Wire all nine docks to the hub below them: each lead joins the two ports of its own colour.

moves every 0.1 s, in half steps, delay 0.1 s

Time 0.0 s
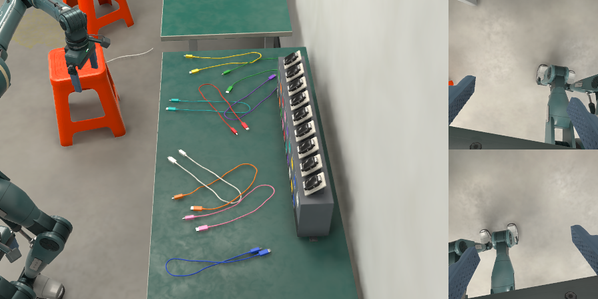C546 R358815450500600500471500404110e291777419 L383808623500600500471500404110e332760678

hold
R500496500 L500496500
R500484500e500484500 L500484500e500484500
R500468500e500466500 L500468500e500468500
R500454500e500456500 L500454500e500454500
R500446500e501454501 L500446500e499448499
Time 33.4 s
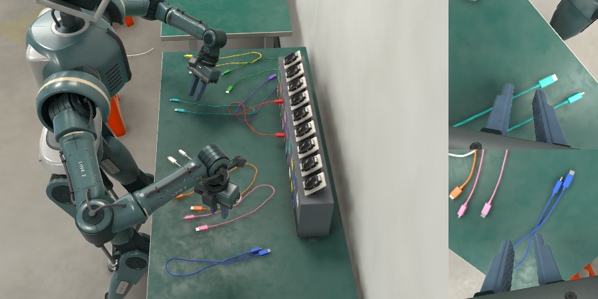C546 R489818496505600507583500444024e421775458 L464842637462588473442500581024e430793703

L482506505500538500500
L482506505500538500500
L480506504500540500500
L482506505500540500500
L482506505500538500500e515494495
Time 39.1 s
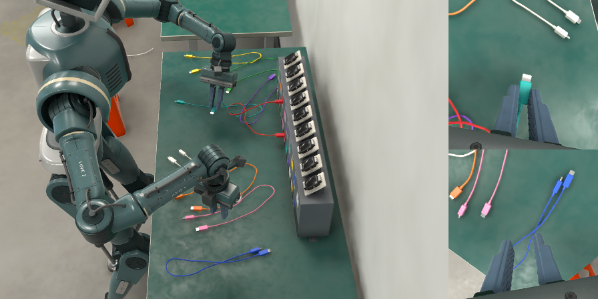C546 R489818496505600507583500444024e421775458 L484835615486588454404500528013e441790696

L528490477499460499500
L528490477499460499500
L530492479500460500500
L528490477500460500500
L528490477500460500500
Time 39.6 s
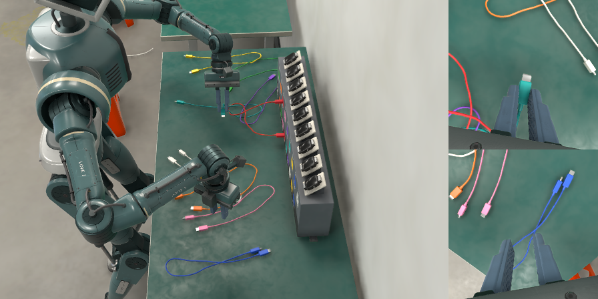C546 R489818496505600507583500444024e421775458 L491833610504588452400500492013e443792694

L529490480501460499500
L529492480500460500500
L527492479500460500500
L528492477500460500500
L528490477500460500500
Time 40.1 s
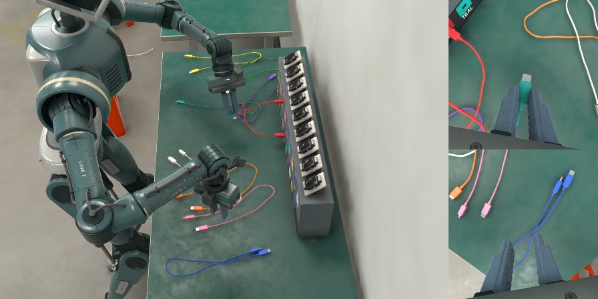C546 R489818496505600507583500444024e421775458 L499831604521588457410500457013e447794688

L527492479500460500500
L527492479500460500500
L527492479500460500500
L528492477500460500500
L527492476500460500500
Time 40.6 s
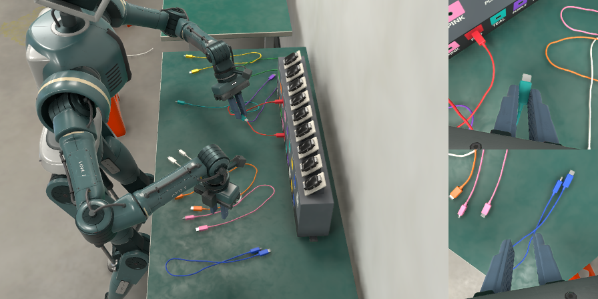C546 R489818496505600507583500444024e421775458 L506828598534588467431500428013e452796679

L526492477500460500500
L526492477500460500500
L527494479500460500500
L527494476500460500500
L527494476500460500500
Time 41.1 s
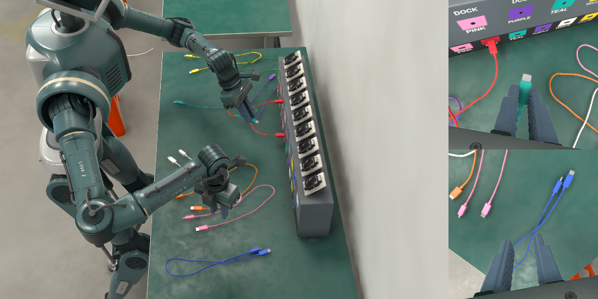C546 R489818496505600507583500444024e421775458 L513827592543588481461499408013e457798666

L526492477500462500500
L526496477500462500500
L527510479500462497500
L527530482500466497500
L522554487500478500500
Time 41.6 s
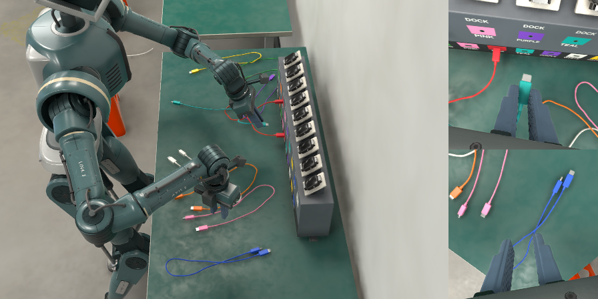C546 R489818496505600507583500444024e421775458 L521827587547588497495499400013e461798651

L515574495500490500500
L511582499e487520494
L510578501
L510562501
L506546500
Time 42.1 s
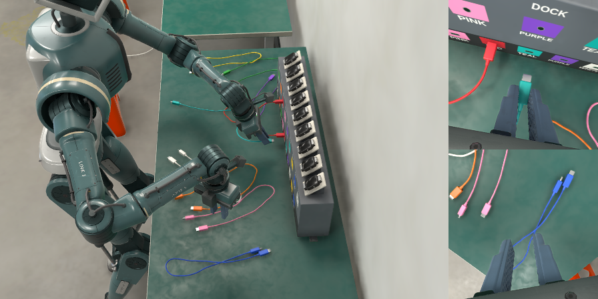C546 R489818496505600507583500444024e421775458 L525846585547588500503499400013e458802648

L503524500
hold
hold
hold
L514498502
